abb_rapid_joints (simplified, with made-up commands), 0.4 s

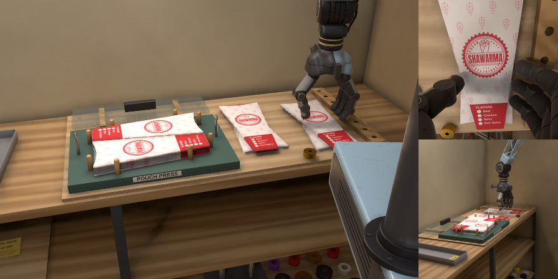R joints -27 40 -17 110 20 33 75, 670 141 61, 1 -1 -100, 19 -98 1, 71, tips 0 -48 175, 30 46 178, 0 46 178, -30 46 178. Torso joints 569. Camera -432 396 582, 87 4 -49, 4 -100 -1
MoveAbsJ [-26.8,40.5,-17.3,109.6,20.1,32.7,75.5], v10, fine, tool0;
g_MoveTo 70.9;
Set_thumb [0.0,-47.9,175.3];
Set_index [30.3,46.4,177.7];
Set_middle [0.0,46.3,178.0];
Set_ring [-30.3,46.2,178.1];
Set_torso [569.1];

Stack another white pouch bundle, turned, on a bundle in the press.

MoveAbsJ [-26.2,42.0,-16.5,109.7,20.6,31.1,74.7], v50, fine, tool0;
g_MoveTo 70.7;
Set_thumb [0.0,-47.6,175.3];
Set_index [30.3,46.1,177.7];
Set_middle [0.0,46.0,178.0];
Set_ring [-30.3,45.9,178.1];
